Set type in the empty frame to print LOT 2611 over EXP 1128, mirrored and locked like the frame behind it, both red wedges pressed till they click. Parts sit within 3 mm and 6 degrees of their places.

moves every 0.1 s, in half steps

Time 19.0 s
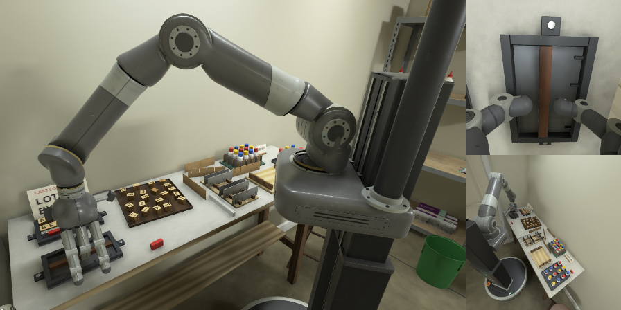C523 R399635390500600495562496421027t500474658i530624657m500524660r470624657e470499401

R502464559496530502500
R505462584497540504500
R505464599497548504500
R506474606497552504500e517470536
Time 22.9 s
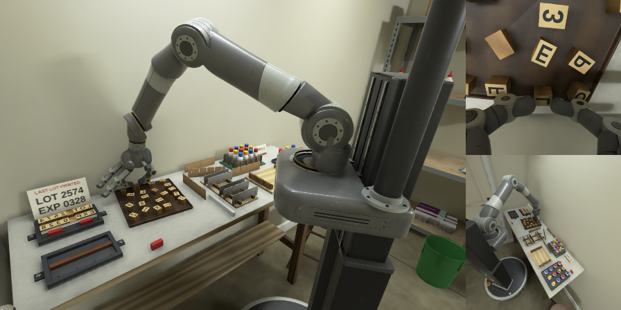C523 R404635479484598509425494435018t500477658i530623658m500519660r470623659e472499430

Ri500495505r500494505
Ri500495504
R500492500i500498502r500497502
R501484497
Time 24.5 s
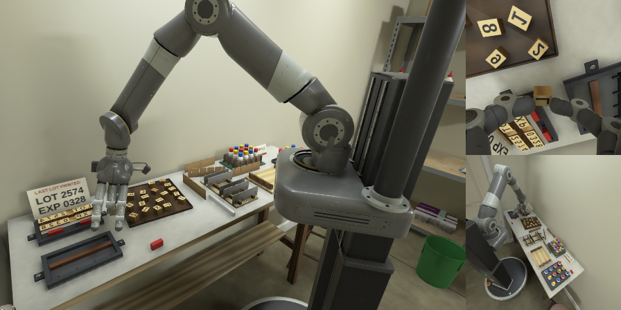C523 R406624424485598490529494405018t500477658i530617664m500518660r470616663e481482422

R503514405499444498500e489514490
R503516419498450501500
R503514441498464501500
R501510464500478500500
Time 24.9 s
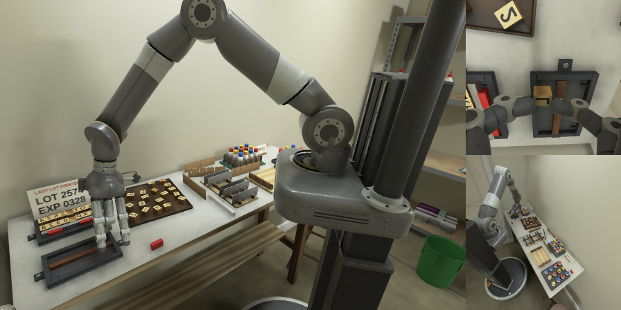C523 R406627405490598485564494423018t500477658i530617664m500518660r470616663e479485420

R500506482
hold
hold
hold
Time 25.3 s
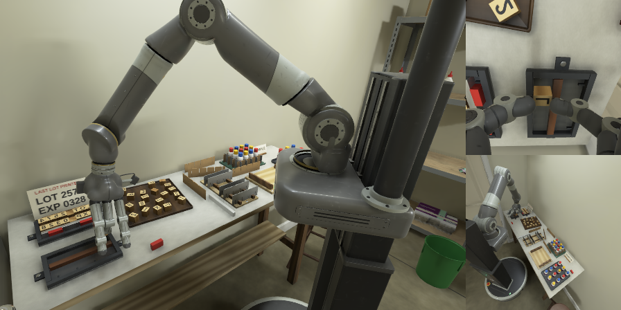C523 R406628404491598485565494424018t500477658i530617664m500518660r470616663e478486419

hold
R499512498504500494500
R497524495510498489500
R495530494510498489500
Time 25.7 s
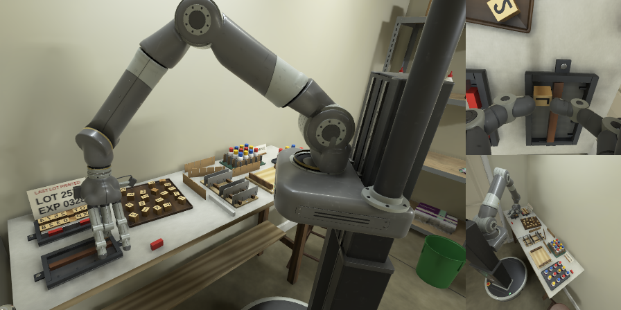C523 R406631403496599489566494425018t500477658i530617664m500518660r470616663e476489416

R496526497507500492500
R501516506
R501506506
R503502505
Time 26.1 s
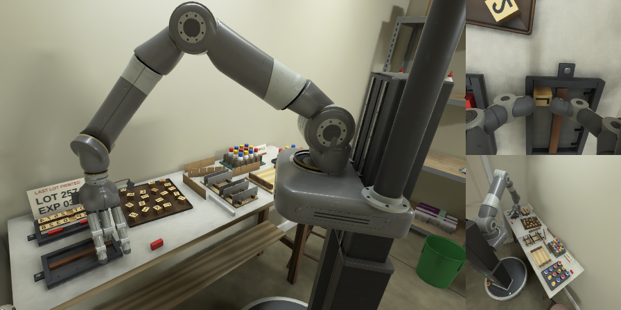C523 R406634404499600491565494424018t500477658i530617664m500518660r470616663e474492414

R502502504
hold
R501500502
hold
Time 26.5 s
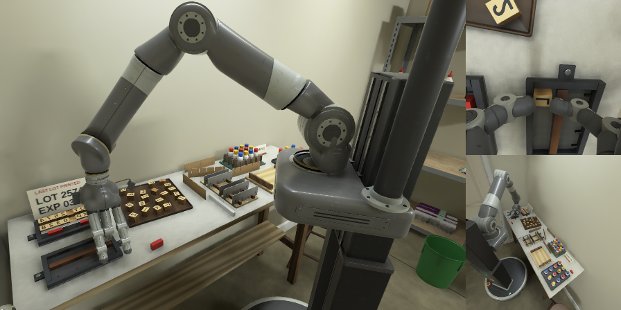C523 R406634405499600491565494424018t500477658i530617664m500518660r470616663e474492414

hold
Rm500499499
hold
Rt500499500m500501500
Rt500497500m500502500
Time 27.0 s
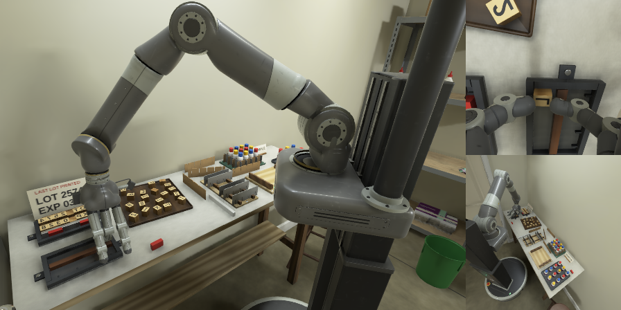C523 R406634405499600491565494424018t500477658i530617664m500519660r470616663e474492414

Rt500496500m500504500
Rt500498500i500503497r500504497
Ri500505495r500506496
Ri500506495r500506495
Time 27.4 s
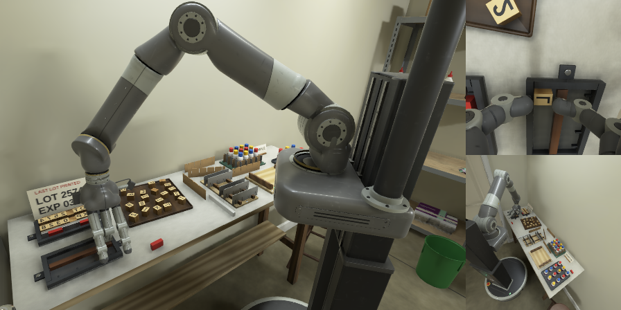C523 R406634405499600491565494424024t500474658i530619662m500522660r470620661e474492414

Ri500505496r500504497
R500496500
R500494500i500501499r500504496
R504490503500504500500i500501499r500502498
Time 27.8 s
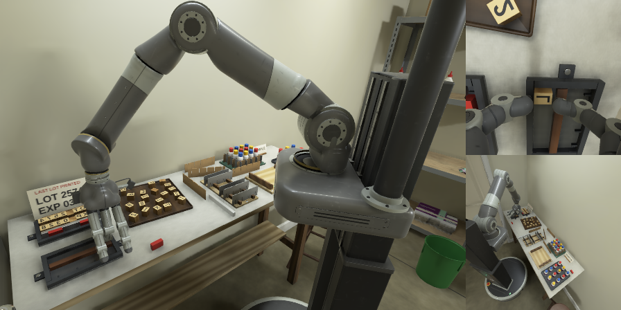C523 R406634405499600491565494424025t500474658i530624658m500522660r470623658e474492414

R509484509500512500500r500502498
R518478524502534499500
R532474540501554497500
R544476550499572498500e531458490
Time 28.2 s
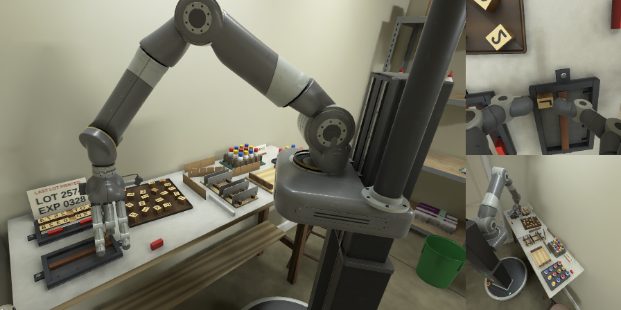C523 R410629409497600492545494411025t500474658i530624657m500523660r470623659e478486414

R551480560501584497500r500503497
R554484561501588497500
R554490561501588497500
R554496563498586496500
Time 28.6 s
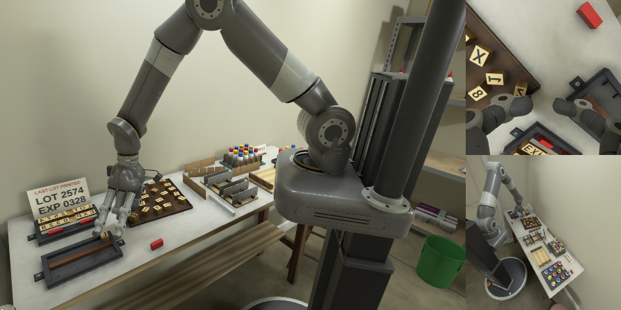C523 R422626423494600495480494402025t500474658i530624657m500523660r470622659e484478412

R554500561498586496500
R553500564501588497500e511488486
R552500562501588497500e508490485
R554500561499586498500e505494493
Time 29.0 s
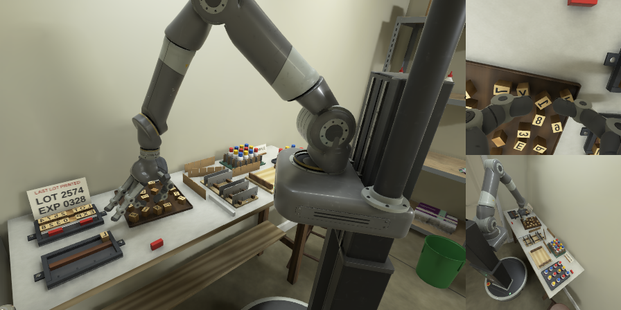C523 R434626436493600499423494437025t500474658i530624657m500523660r470622659e487475410

R554502561497586499500e505496496
R552504562497586499500
R552508562499586498500
R551514560499584498500
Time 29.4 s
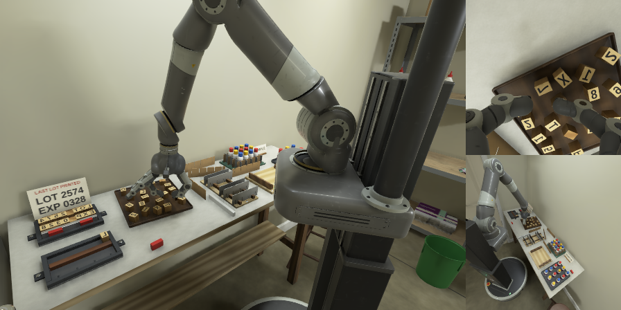C523 R446627450494600501400494499025t500474658i530624657m500523660r470622659e487475411

R546516554497578499500
R537514540497558499500
R524510526500536500500
R511504513502518499500
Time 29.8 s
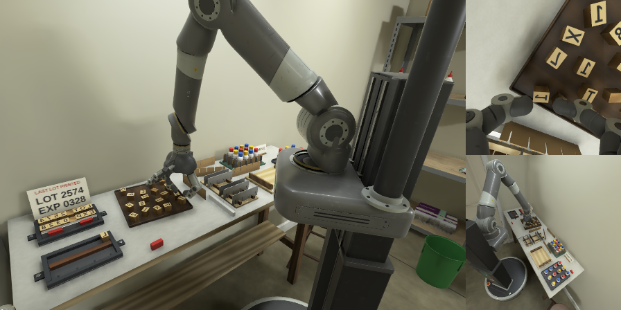C523 R454630459495600502410494543025t500474658i530624657m500523660r470622659e485477413

hold
R500500500
hold
hold
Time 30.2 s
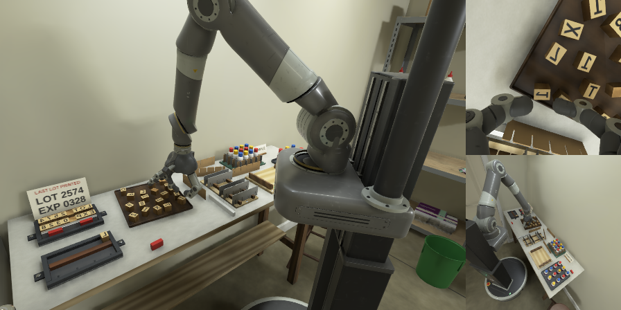C523 R454630460495600503411494546025t500474658i530624657m500523660r470622659e485477413

R500506500
R502514499
R503520501
R501520502
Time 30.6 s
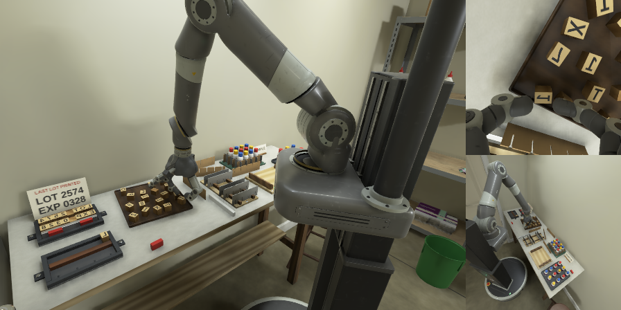C523 R454633460495600503411494546025t500474658i530624657m500523660r470622659e484479414

R500514500
R500508500
R500504500e496504500
Re497502499
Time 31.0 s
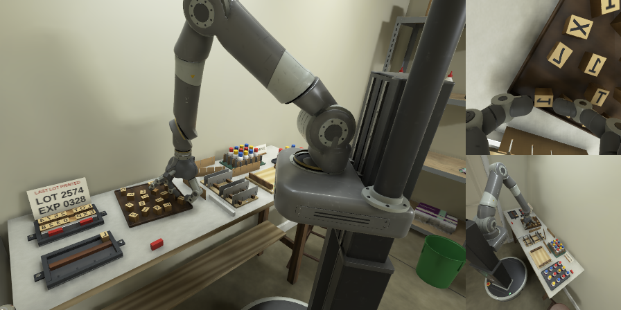C523 R454635460495600503411494545025t500474658i530624657m500523660r470622659e482480415

hold
hold
Rt500505500m500496500r500502498
Rm500495500
Rt500505500
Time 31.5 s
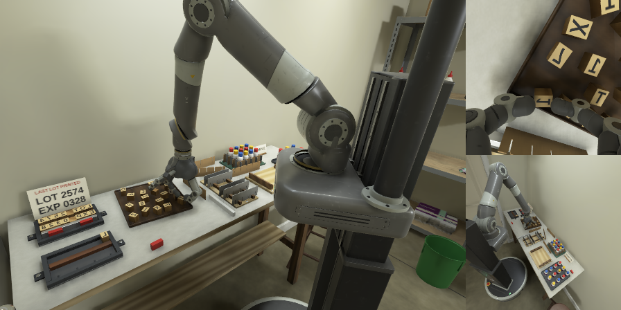C523 R454635460495600503411494545018t500478658i530624657m500519660r470621660e482480415

Rt500500499i500499501m500499499
Ri500496503m500499499r500501499
Rt500500499i500495505m500498499
Ri500495504r500500499
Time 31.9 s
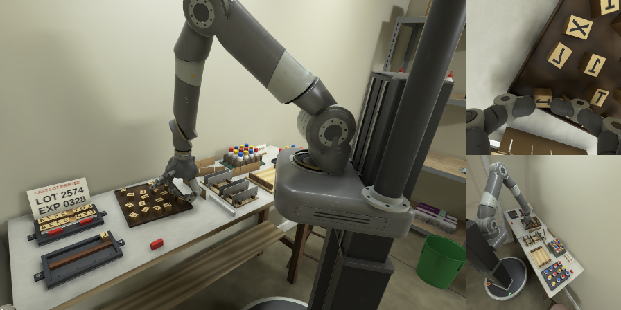C523 R454635460495600503411494545018t500478657i530621660m500519660r470620661e482480415

Ri500496503r500500499
Rt500501500i500499500
R500492500r500503497
R499484498500498500500
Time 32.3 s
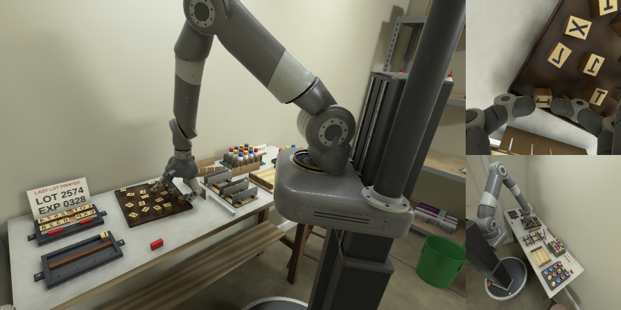C523 R454634460495600503411494545018t500478658i530614666m500519660r470615665e483480415

R495474494500492500500i500506495
R486466485500484500500
R467464465500464500500
R449470445500444500500e514486469
